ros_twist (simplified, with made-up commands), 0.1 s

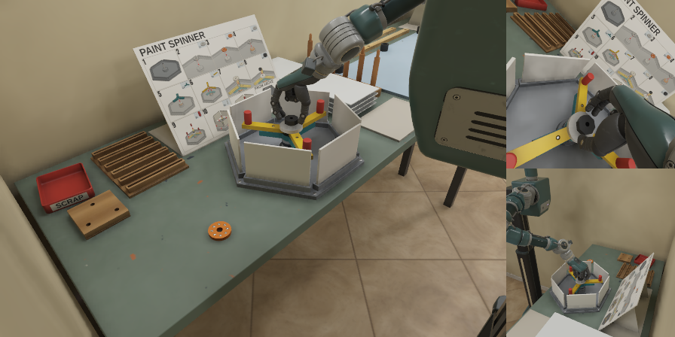R 443 -301 104, 0 2 -100, 100 -1 0, 42, tips 15 19 124, 24 75 125, 6 75 125, -10 40 66, -21 39 59. Base. Camera 58 377 529, 48 -64 -60, -82 -57 -5

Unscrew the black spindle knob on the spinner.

twist: {linear: {x: 0.005, y: -0.005, z: -0.003}, angular: {x: -0.09, y: 0.04, z: -1.94}}
gripper: {position: 0.042}
thumb: {thumb_x: 0.000, thumb_y: 0.000, thumb_z: 0.000}
index: {index_x: 0.000, index_y: 0.000, index_z: 0.000}
middle: {middle_x: 0.000, middle_y: 0.000, middle_z: 0.000}
ring: {ring_x: 0.000, ring_y: 0.000, ring_z: 0.000}
little: {little_x: 0.000, little_y: 0.000, little_z: 0.000}
cmd_vel: {linear: {x: 0.000, y: 0.000}, angular: {z: 0.00}}
